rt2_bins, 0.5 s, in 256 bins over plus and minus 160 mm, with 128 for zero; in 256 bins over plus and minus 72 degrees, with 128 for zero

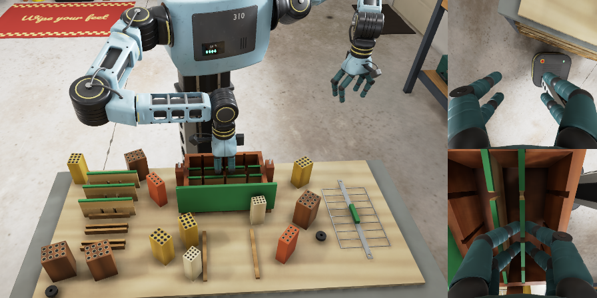R 371 -100 940, -3 2 -100, -95 31 3, 0, tips 19 -8 130, 19 8 130, -19 8 131, -19 -8 131. L 292 350 1038, 0 0 -100, 0 -100 0, 59, tips 19 38 131, 19 -38 131, -19 -38 131, -19 38 131. Base. Camera 1057 -367 1681, -69 27 -67, 36 93 0

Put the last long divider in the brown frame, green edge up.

0 128 121 160 128 128 128 192 128 112 131 128 147 132 128 148 132 128 107 133 128 128 128 128 128 128 118 128 128 128 128 128 128 128 128 128 128 128 128 128 128 128
